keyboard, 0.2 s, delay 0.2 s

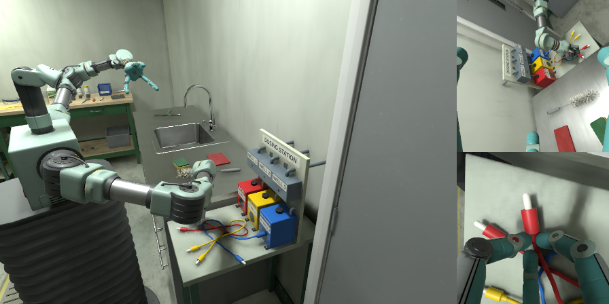R -152 694 839, -22 97 1, 97 22 9, 9, tips 0 -10 145, 8 8 146, -16 6 143. L -403 188 1200, 57 38 -73, -81 43 -40, 142, tips 0 82 147, 71 -41 147, -71 -41 147. Base. Camera 1580, -1 42 91, 100 2 0

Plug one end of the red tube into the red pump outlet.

R> f1 w1 e1 x9
